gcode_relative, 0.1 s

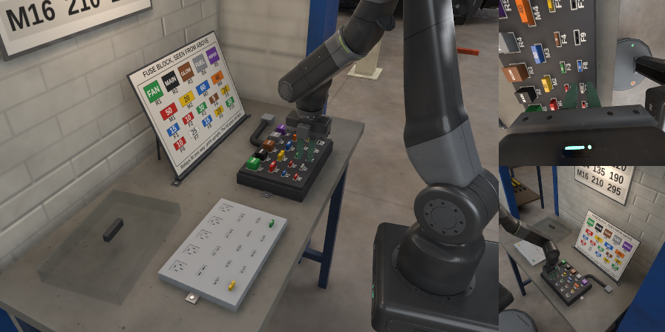R 378 -268 58, 0 0 -100, -98 18 0, 17. Base. Camera 279 631 653, 23 -79 -58, -96 -27 -1

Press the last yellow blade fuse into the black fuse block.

G91 G1 X4.4 Y22.3 Z0.1
